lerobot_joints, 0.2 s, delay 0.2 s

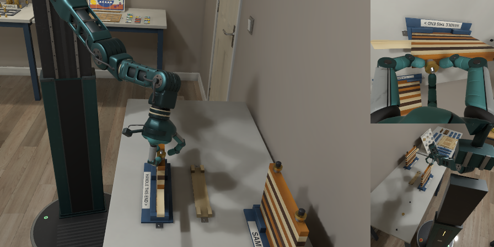R joints -30 54 42 -23 -86 -113, 569 277 224, -21 16 -97, -77 59 26, 33, tips 0 -25 137, 21 12 136, -22 13 136. Torso joints 835. Base. Camera 1446 61 864, -82 27 -50, 27 96 6
{"j1.pos": -30.2, "j2.pos": 53.5, "j3.pos": 42.0, "j4.pos": -23.0, "j5.pos": -86.0, "j6.pos": -112.7, "grip.pos": 23, "thumb_x.pos": 0.0, "thumb_y.pos": -25.1, "thumb_z.pos": 136.6, "index_x.pos": 21.4, "index_y.pos": 12.3, "index_z.pos": 136.0, "middle_x.pos": -21.7, "middle_y.pos": 12.5, "middle_z.pos": 136.5, "t1.pos": 835.5, "forward.pos": 0.0, "left.pos": 0.0, "turn_left.pos": 0.0}

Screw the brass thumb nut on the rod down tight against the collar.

{"j1.pos": -29.7, "j2.pos": 51.5, "j3.pos": 46.2, "j4.pos": -12.4, "j5.pos": -76.3, "j6.pos": -150.0, "grip.pos": 23, "thumb_x.pos": 0.0, "thumb_y.pos": -25.1, "thumb_z.pos": 136.6, "index_x.pos": 21.8, "index_y.pos": 11.8, "index_z.pos": 135.9, "middle_x.pos": -21.0, "middle_y.pos": 12.4, "middle_z.pos": 136.3, "t1.pos": 835.5, "forward.pos": 0.0, "left.pos": 0.0, "turn_left.pos": 0.0}
